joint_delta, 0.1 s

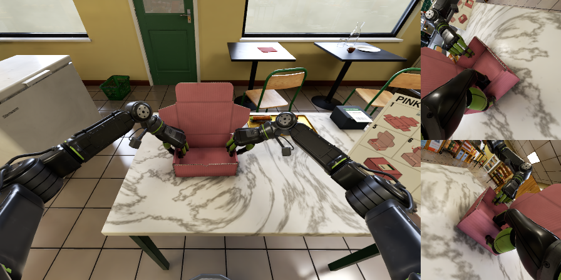R joints 58 31 -56 67 111 -67 -81, 553 -90 49, 13 33 -93, -10 94 32, 3, tips 16 40 121, 24 58 125, 6 58 124, -10 44 57, -22 42 51. L joints 67 36 -66 77 94 -72 -63, 542 140 51, 15 8 -99, 7 99 9, 5, tips 13 -40 124, 22 -61 124, 3 -58 124, -11 -43 56, -22 -42 50. Torso joints 375. Base. Camera 101 0 549, 73 1 -69, 1 -100 0

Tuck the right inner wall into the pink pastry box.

R501488478489473508520497t502513495i498491497m500492496r500499499l500500500 L500499500499501499500495t502483493i500503499m502515491r500500500l500500500 B500500500
